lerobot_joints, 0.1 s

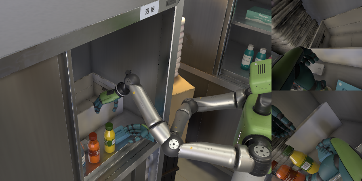R joints 70 -2 -83 88 -12 -93 169, 631 148 1127, 83 53 -18, 54 -84 -3, 77, tips 15 1 124, 21 93 125, 4 93 125, -13 93 122, -28 95 107. L joints 91 12 -53 56 37 -91 47, 755 122 1240, 10 -4 -99, -96 -28 -9, 59, tips 15 -10 124, 21 -84 125, 4 -84 126, -13 -84 121, -27 -87 109. Camera 312 1168 2151, 22 -79 -58, -95 -30 3
{"right_j1.pos": 69.5, "right_j2.pos": -1.6, "right_j3.pos": -83.0, "right_j4.pos": 88.3, "right_j5.pos": -11.7, "right_j6.pos": -93.3, "right_j7.pos": 168.8, "right_grip.pos": 81, "right_thumb_x.pos": 14.8, "right_thumb_y.pos": 0.5, "right_thumb_z.pos": 124.2, "right_index_x.pos": 20.7, "right_index_y.pos": 92.9, "right_index_z.pos": 125.4, "right_middle_x.pos": 4.5, "right_middle_y.pos": 92.8, "right_middle_z.pos": 125.5, "right_ring_x.pos": -12.9, "right_ring_y.pos": 93.3, "right_ring_z.pos": 121.8, "right_little_x.pos": -27.6, "right_little_y.pos": 94.6, "right_little_z.pos": 107.2, "left_j1.pos": 91.2, "left_j2.pos": 11.6, "left_j3.pos": -52.9, "left_j4.pos": 56.0, "left_j5.pos": 36.8, "left_j6.pos": -90.8, "left_j7.pos": 47.2, "left_grip.pos": 62, "left_thumb_x.pos": 15.0, "left_thumb_y.pos": -9.6, "left_thumb_z.pos": 124.3, "left_index_x.pos": 20.9, "left_index_y.pos": -83.7, "left_index_z.pos": 125.3, "left_middle_x.pos": 4.0, "left_middle_y.pos": -83.8, "left_middle_z.pos": 125.6, "left_ring_x.pos": -12.9, "left_ring_y.pos": -84.4, "left_ring_z.pos": 121.2, "left_little_x.pos": -27.2, "left_little_y.pos": -86.7, "left_little_z.pos": 109.5}

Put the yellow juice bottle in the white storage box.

{"right_j1.pos": 63.0, "right_j2.pos": 3.8, "right_j3.pos": -76.3, "right_j4.pos": 102.0, "right_j5.pos": -12.2, "right_j6.pos": -91.7, "right_j7.pos": 159.6, "right_grip.pos": 81, "right_thumb_x.pos": 15.5, "right_thumb_y.pos": 0.1, "right_thumb_z.pos": 124.2, "right_index_x.pos": 20.8, "right_index_y.pos": 92.7, "right_index_z.pos": 125.3, "right_middle_x.pos": 4.5, "right_middle_y.pos": 93.0, "right_middle_z.pos": 125.5, "right_ring_x.pos": -12.9, "right_ring_y.pos": 93.5, "right_ring_z.pos": 121.8, "right_little_x.pos": -28.2, "right_little_y.pos": 94.9, "right_little_z.pos": 107.6, "left_j1.pos": 90.0, "left_j2.pos": 10.8, "left_j3.pos": -51.7, "left_j4.pos": 55.5, "left_j5.pos": 39.5, "left_j6.pos": -82.9, "left_j7.pos": 39.6, "left_grip.pos": 62, "left_thumb_x.pos": 14.9, "left_thumb_y.pos": -9.4, "left_thumb_z.pos": 124.3, "left_index_x.pos": 20.8, "left_index_y.pos": -83.9, "left_index_z.pos": 125.3, "left_middle_x.pos": 4.0, "left_middle_y.pos": -83.9, "left_middle_z.pos": 125.7, "left_ring_x.pos": -12.9, "left_ring_y.pos": -84.1, "left_ring_z.pos": 121.2, "left_little_x.pos": -27.0, "left_little_y.pos": -86.3, "left_little_z.pos": 109.5}
